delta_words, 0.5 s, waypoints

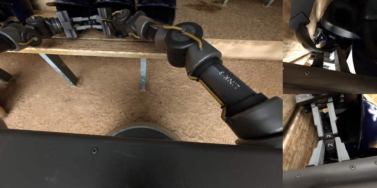R -256 268 617, -88 19 44, -5 -95 31, 27. L -291 268 610, 89 9 45, -5 -95 30, 22. Head 4 59. Camera 323, 0 86 52, 100 0 0

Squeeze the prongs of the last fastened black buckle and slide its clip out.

R right 0 tipaway 0 close 3 L close 22
